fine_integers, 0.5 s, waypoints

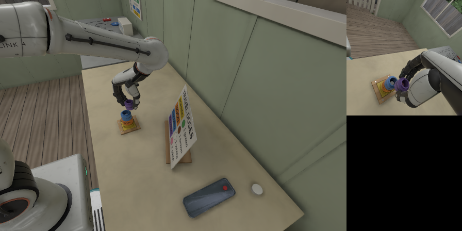R 437 262 141, 0 0 -100, -57 82 0, 35, tips 21 37 177, 33 94 178, 9 94 178, -14 60 80, -31 59 73. Base. Camera 368 -295 625, 32 61 -72, 90 -44 4
43673,26242,14075,9336,-29975,55,3530,2127,3720,17652,3342,9370,17796,857,9391,17783,-1449,5989,7986,-3091,5893,7273,0,0,0

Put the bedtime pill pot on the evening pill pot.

41550,26216,12639,9335,-29978,53,2032,2027,4820,17352,3242,8770,17596,817,8711,17571,-1449,6189,7886,-3025,5884,7274,-5,-5,3
